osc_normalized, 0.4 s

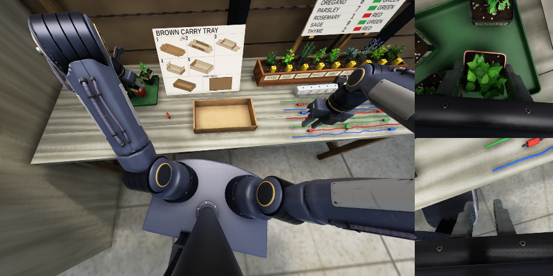R 359 -335 163, 0 0 -100, 0 -100 0, 26. L 497 482 79, 33 -6 -94, -16 -99 0, 54. Base. Camera 30 11 641, 38 7 -92, 18 -98 0

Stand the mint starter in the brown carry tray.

[0.000, 0.000, 0.000, 0.000, 0.000, 0.000, 0.52, -0.002, -0.005, 0.458, 0.000, 0.000, 0.000, 0.19, 0.000, 0.000, 0.000]
